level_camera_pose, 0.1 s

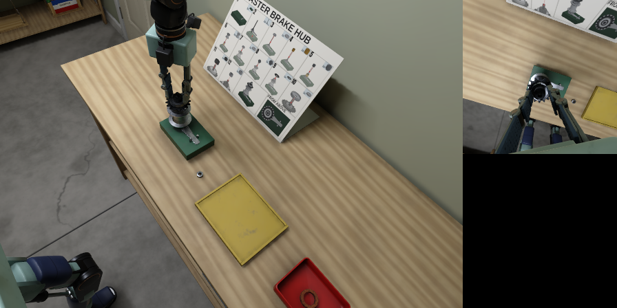R -98 559 550, 0 100 0, 95 0 -31, 37. Base. Camera 1573, 7 84 54, 100 -8 0
R475640387500600500595500469037 B500500500

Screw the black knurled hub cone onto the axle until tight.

R475640387500600500599500515037
